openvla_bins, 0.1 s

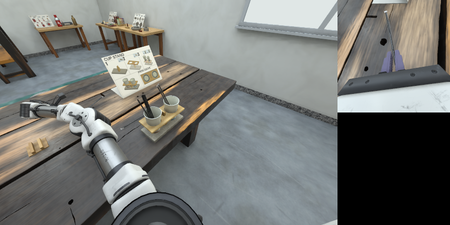R -527 -6 738, 26 1 97, 94 23 -25, 9. Base. Camera 563, 0 -73 -68

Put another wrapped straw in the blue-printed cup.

131 125 125 128 127 129 0 128 128 128
